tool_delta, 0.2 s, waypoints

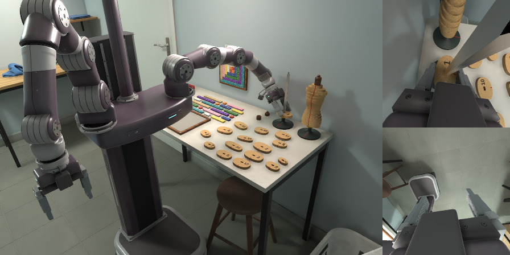R -352 508 537, 0 100 0, -75 0 -66, 94. L 452 676 1317, 40 74 -54, -81 0 -59, 52. Base. Camera 1514, -3 49 87, 100 6 0

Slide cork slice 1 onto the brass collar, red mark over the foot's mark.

R500500500500500500500 L500499500500500500515 B500500500
